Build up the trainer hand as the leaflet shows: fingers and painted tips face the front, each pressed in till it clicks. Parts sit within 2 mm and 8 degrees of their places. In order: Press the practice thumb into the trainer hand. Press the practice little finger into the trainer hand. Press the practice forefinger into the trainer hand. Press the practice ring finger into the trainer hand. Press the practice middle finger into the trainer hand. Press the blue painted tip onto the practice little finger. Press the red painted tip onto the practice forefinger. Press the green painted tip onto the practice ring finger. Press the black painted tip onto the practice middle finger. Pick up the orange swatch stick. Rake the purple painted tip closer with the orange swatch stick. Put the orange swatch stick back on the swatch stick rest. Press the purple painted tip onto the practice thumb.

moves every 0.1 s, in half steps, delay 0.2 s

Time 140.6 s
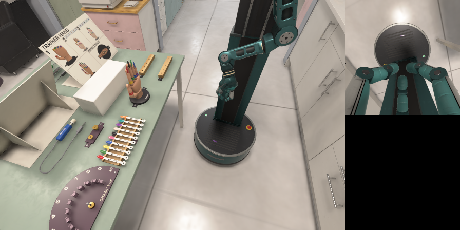C552 R567694429500600500464500593018t500483652i515509652m485509652e618604437

Rt500448503i548527503m453527503
Rt500449498i549528497m452528497
Rt500463493m466520493
Ri517510494
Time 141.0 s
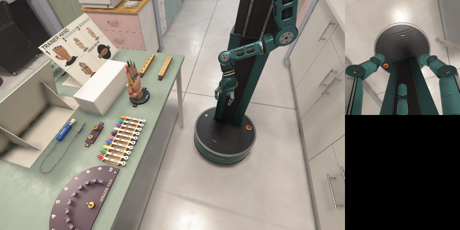C552 R567694429500600500464500593096t500443659i548528659m452528659e618604437

Rt500492497
hold
hold
R500512500t500512500i496498500m504497500
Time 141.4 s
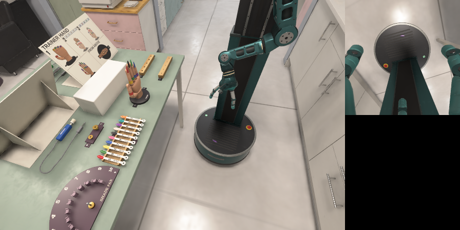C552 R567694429500600500464500593148t500416652i572542653m427542652e617604437

R500524500t500515500i491495500m510495500
R500534500t500512500i489494500m511494500
R500538500t500507500i490494500m510494500
R500532500t500504500i490494500m510494500
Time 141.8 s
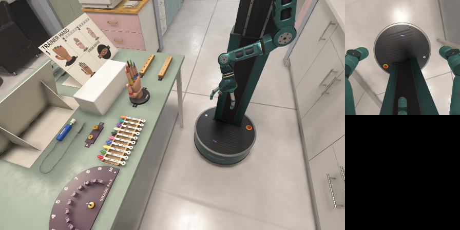C552 R567698429500600500464500593134t500428653i567538653m434538653e616604438

R500522500t500504500i490494500m510494500
R500510500t500504500i490494500m510494500
R500502500t500506500i490494500m510494500
Rt500507500i490494500m510494500
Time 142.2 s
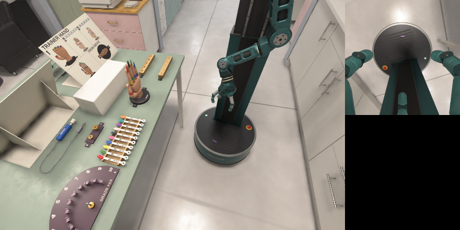C552 R567704429500600500464500593109t500434653i553531653m447530653e612606438

Rt500508500i490494500m510494500
Rt500508500i490494498m510494498
R500502500t500509500i490494493m510494493
R500506500t500509500i490494489m510494489e500506502
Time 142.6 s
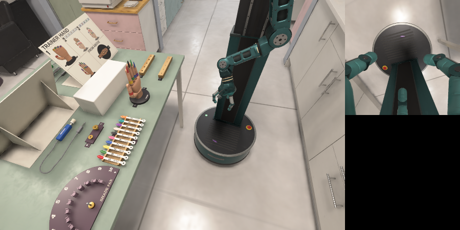C552 R567704429500600500464500593088t500442653i543525653m457525653e612606438

R500512500t500510500i489494486m511494486e502514500
R500518500t500512493i490494490m510494490e502520500
R500524500t500512489i491495494m509495494e500524500
R500530500t500511486i491495498m508495498e500530500
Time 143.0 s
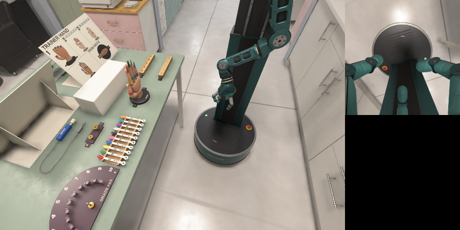C552 R567706429500600500464500593059t500453653i529517640m471517640e612607438

R500536500t500511489i495497499m505497499e500536500
R500542500t500509494i496498500m504498500e498540502
R500546500t500507498i498499500e496542502
R500546500t500506499e496542502
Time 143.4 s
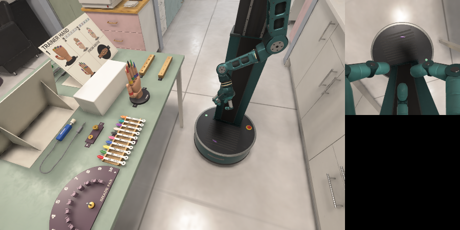C552 R567715429500600500464500593034t500470637i520512636m480512636e612616438

R500544500t500505500e498542502
R500542500t500503500e498542500
R500540500t500503499i497499498m503498498e500540500
R500540500t500504498i495497497m506497497e500540500
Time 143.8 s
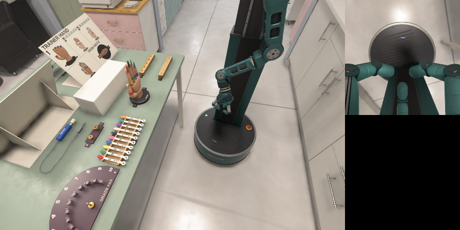C552 R567724429500600500464500593029t500476636i519511636m481511636e611623438

R500540500t500506497i492495495m508495495e500540500
R500540500t500499501i501500501m499500501e500540502
R500538500t500498502i504502503m496502503e502540500
R500540500e500540500
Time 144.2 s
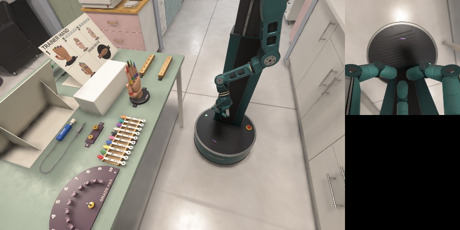C552 R567733429500600500464500593016t500481634i513508633m487508633e611632438

R502540500e500540500
R500538500e502540500
R500540500e500540500
R500542500e500540502
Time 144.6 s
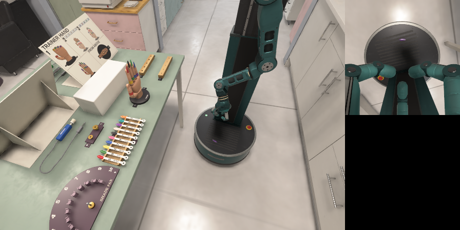C552 R567742429500600500464500593026t500478637i518510636m482510637e611643438

R500540500e500540500
R500538500e502540500
R500538500e502540500
R500542500e500540502
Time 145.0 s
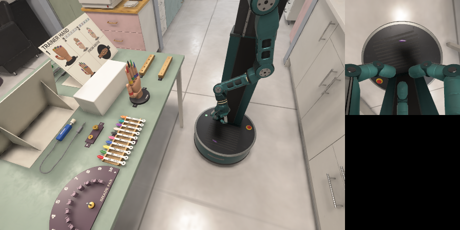C552 R567751429500600500464500593026t500478637i518510636m482510637e611652438

R500542500e500540502
R500540500e500540500
R500538500e502540500
R500542500e500542500
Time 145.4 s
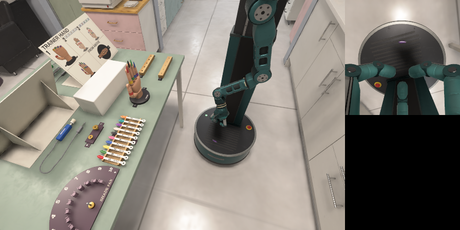C552 R567759429500600500464500593026t500478637i518510636m482510637e611659438

R500540500e502542500
R500540500e500542500
R500540500e502540500
R500540500e500542500
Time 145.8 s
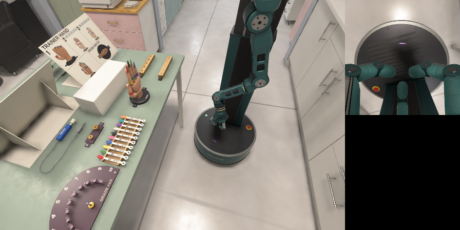C552 R567768429500600500464500593026t500478637i518510636m482510637e611668438

R500542500e500542500
R500542500e500542500
R500542500e498542502
R500540500e500540502
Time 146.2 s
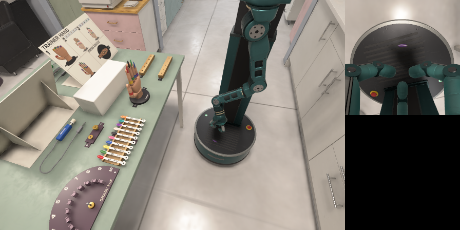C552 R567778429500600500464500593026t500478637i518510636m482510637e611677438

R500538500e500540500
R500540500e500540500
R500542500e500540500
R500542500e500540500
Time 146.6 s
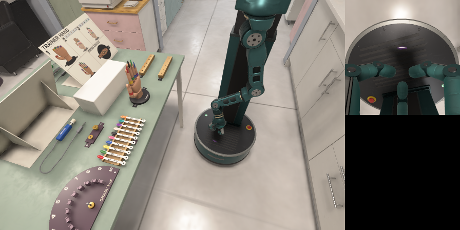C552 R567787429500600500464500593026t500478637i518510636m482510637e611686438

R500540500e500540500
R500538500e502540500
R500536500e504540500
R500532500e506540500
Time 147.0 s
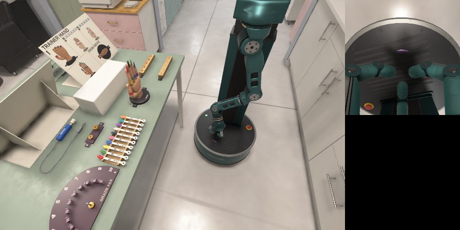C552 R567796429500600500464500593026t500478637i518510636m482510637e611695438

R500528500e506536500
R500522500e504526500
R500514500e500516500
R500508500e498508500
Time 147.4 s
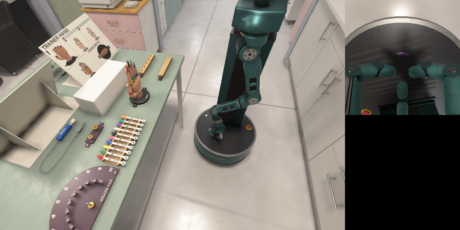C552 R567802429500600500464500593026t500478637i518510636m482510637e612704438

hold
hold
hold
R498502500
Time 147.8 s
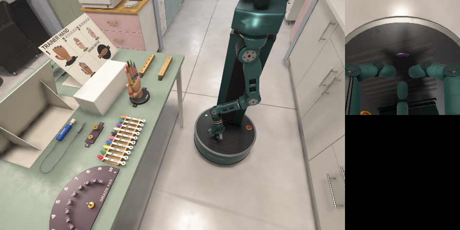C552 R567804429500600500464500593026t500478637i518510636m482510637e613706438

R500510500e498510502
R500526500e500526500
R500540500e500540500
R500546500e498544500
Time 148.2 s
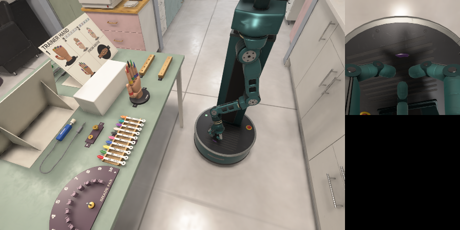C552 R567805429500600500464500593026t500478637i518510636m482510637e612707438

R500544500e498542500
R500534500e502538500
R500518500e504522500
hold
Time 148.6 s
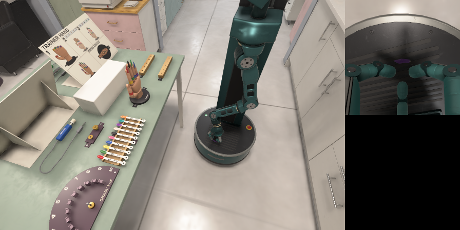C552 R567815429500600500464500593026t500478637i518510636m482510637e612716438

hold
hold
hold
hold
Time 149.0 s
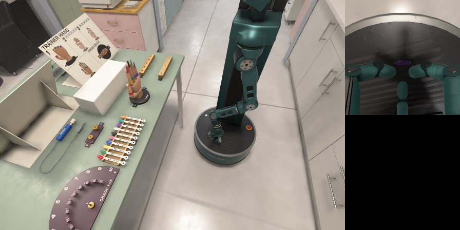C552 R567816429500600500464500593026t500478637i518510636m482510637e612718438

hold
hold
hold
hold
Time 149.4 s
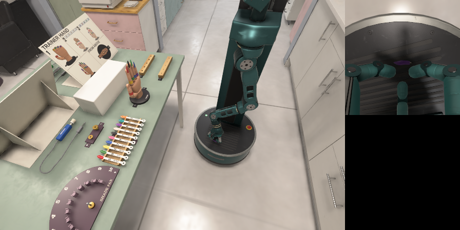C552 R567816429500600500464500593026t500478637i518510636m482510637e612718438

hold
hold
hold
R498510502500504500500
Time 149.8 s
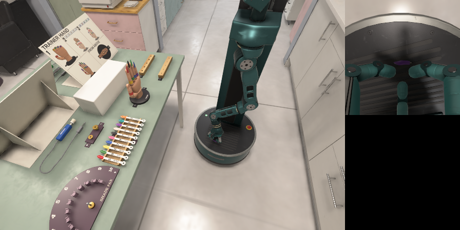C552 R567816429500600500464500593026t500478637i518510636m482510637e612718438

R496522504500508500500
R494534504500510500500
R494540502500510500500
R494534502500508500500
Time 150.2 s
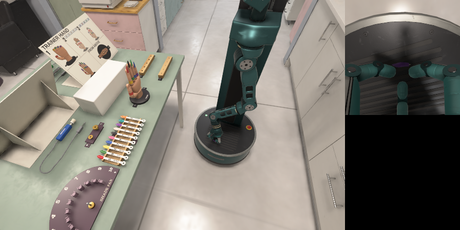C552 R566821429500600500469500595026t500478637i518510636m482510637e609719438

R498524500
R500512500
hold
hold
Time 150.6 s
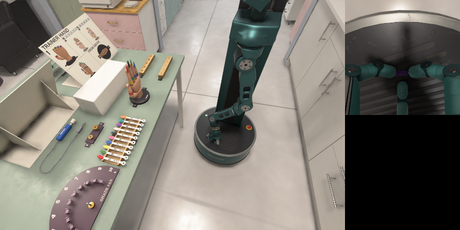C552 R565826429500600500472500596026t500478637i518510636m482510637e605720438

hold
R500504500
R500508500e502508500
R500506500
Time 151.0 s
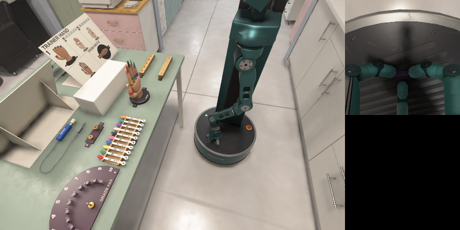C552 R566827429500600500472500596026t500478637i518510636m482510637e605721438

hold
hold
hold
hold
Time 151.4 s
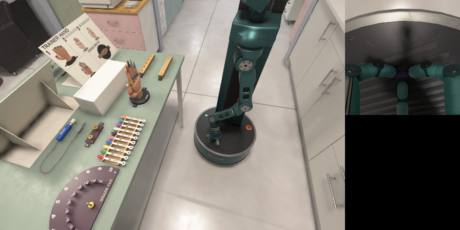C552 R566828429500600500472500596026t500478637i518510636m482510637e605722438

Rt500504500i498499500m503498500
Rt500506500i496498500m505497500
Rt500506500i496497500
Rt500505500i496497500m505497500
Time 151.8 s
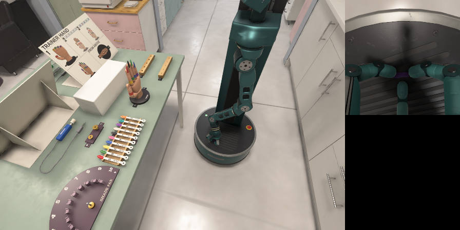C552 R566828429500600500472500596023t500480637i517510637m483510637e605722438

Rt500504500i496497500m505497500
Rt500504500i496497500m505497500
Rt500504500i496497500m505497500
Rt500505500i495497500m505497500
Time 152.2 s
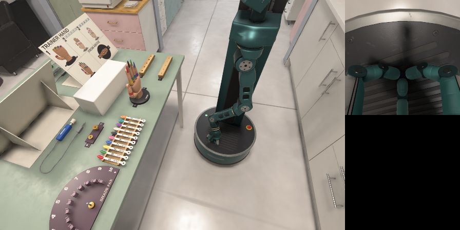C552 R566828429500600500472500596011t500486637i512507637m489506637e605722438

Rt500505500i495497500m505497500
Rt500505500i495497500
Rt500501499i498499499m502499498
Rt500503498i496498497m505497497
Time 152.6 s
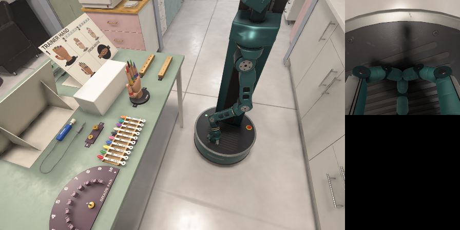C552 R566828429500600500472500596000t500491637i508505637m494504638e605722438

Rt500504497m505497496
Rt500504498i496498497
hold
hold
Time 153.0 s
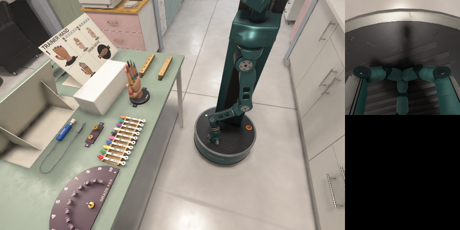C552 R566828429500600500472500596000t500492637i507504637m494504638e605722438

R500498500
R500494500
R500492500
R500490500t500502498
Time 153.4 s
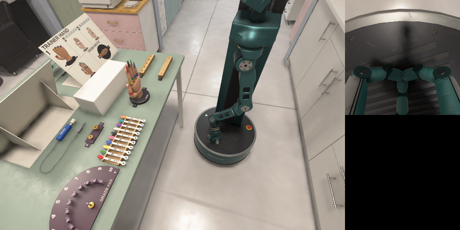C552 R565827429500600500472500596000t500492637i507504637m494504638e605722438

R502486500
R500482500
R500482500
R500482500
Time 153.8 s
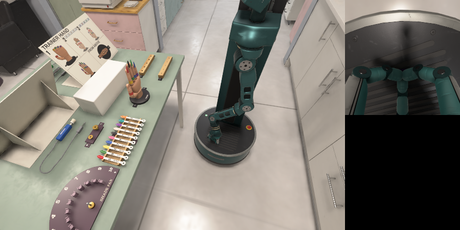C552 R566824429500600500472500596000t500492637i507504637m494504638e607721438

R500484500m504498497
R498488500
R500494500
Rt500502498
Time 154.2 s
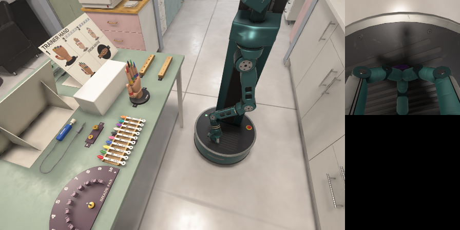C552 R565820429500600500472500596000t500492637i507504637m494504638e610720437

hold
Ri497498498
hold
R500498500
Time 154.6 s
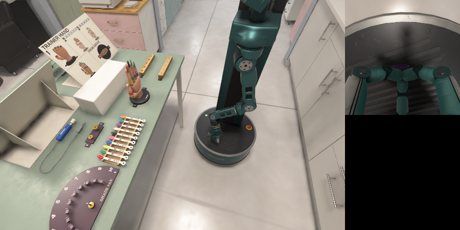C552 R566820429500600500472500596000t500492637i507504637m494504638e610720437

R500492500e502492502
R500482500e502482502
R500474500m503498497e500472502
R500466500t500502498e500464502
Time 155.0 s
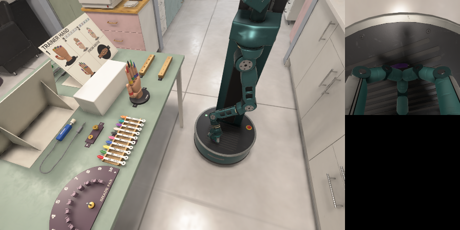C552 R566819429500600500472500596000t500492637i507504637m494504638e611720437

R500458500e502458500
R500450500i498499498e506456500
R500448500e508456500
R500456500e504458500
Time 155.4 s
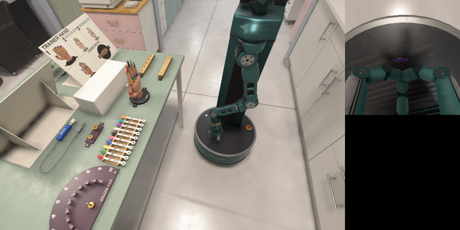C552 R566810429500600500472500596000t500492636i507504637m494504637e611712437

R500460500e500460502
R498460500e500460502
R498458500e502460500
R500462500e500460500
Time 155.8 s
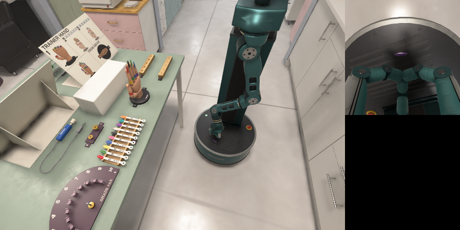C552 R566800429500600500472500596000t500492636i507504636m494504637e612703437

R502464500e498460500
R500460500e500460500
R498460500e500460500
R500462500e500460502
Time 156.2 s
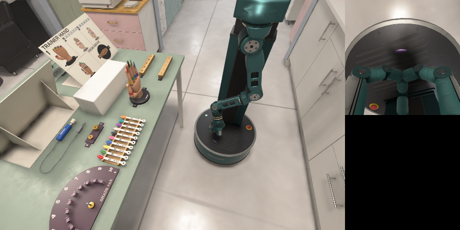C552 R566792429500600500472500596000t500492636i507504636m494504637e612694437

R500460500e500460500
R500462500e500460500
R500460500e500460500
R500458500e502460500
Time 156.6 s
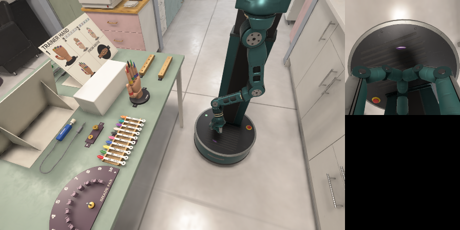C552 R565783429500600500472500596000t500492636i507504636m494504637e612685437

R500462500e500460500
R500462500e500460500
R500460500e500460500
R500460500e500460500
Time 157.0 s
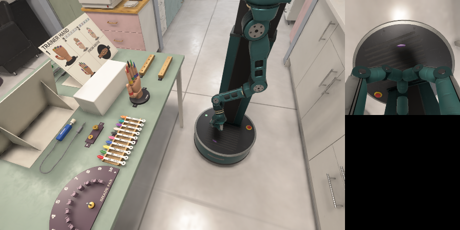C552 R566774429500600500472500596000t500492636i507504636m494504637e612676437

R500460500e500460500
R500462500e500460500
R500462500t500501498e500460500
R500466500e498462502
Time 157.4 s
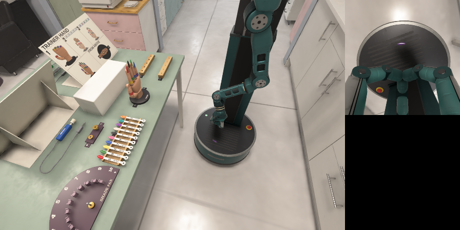C552 R565765429500600500472500596000t500492636i507504636m494504637e612668437

R500472500t500501499e494464502
R500482500e494474502
R500492500e498488502
Rt500502499m502499498
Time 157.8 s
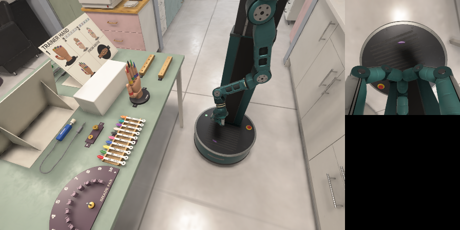C552 R566758429500600500472500596000t500491636i507504636m494504637e611659437

hold
hold
hold
hold
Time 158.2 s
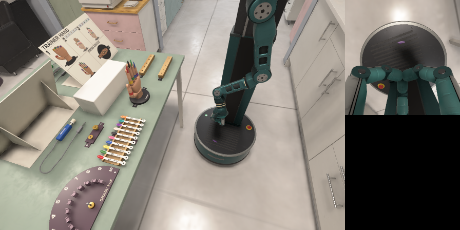C552 R566758429500600500472500596000t500491636i507504636m494504637e610658437

hold
Rt500500501i499500500m501499500
Rt500489509i511506510m489506510
Rt500466519i535520520m464521520
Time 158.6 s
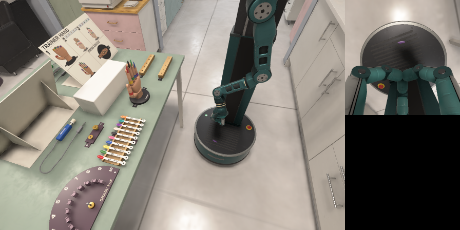C552 R566758429500600500472500596000t500491636i507504636m493504637e611658437

Rt500440518i547527519m442533517
Rt500444509i554531507m448530508
Rt500460499i538522497m463522496
Rt500479496i523513495
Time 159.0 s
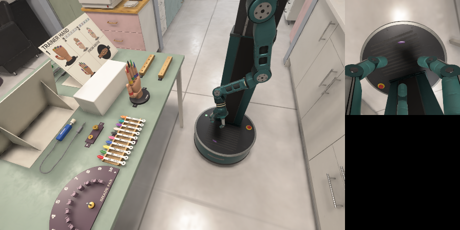C552 R566758429500600500472500596088t500448657i543525657m453527658e611658437

Rt500489497
Rt500495499
Rt500497499
Rt500502500i498499500m501499500
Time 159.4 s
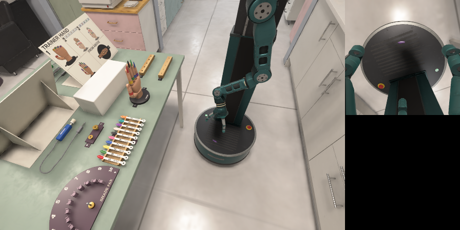C552 R566758429500600500472500596148t500417653i573542653m427542653e611658437

R488500500500496502500t500514500i493496500m506496500
R474502497498492504500t500512500i489494500m510494500
R462504498496488506500t500510500i491495500m510494500
R456504502494484510500t500505499i491495499m510494499
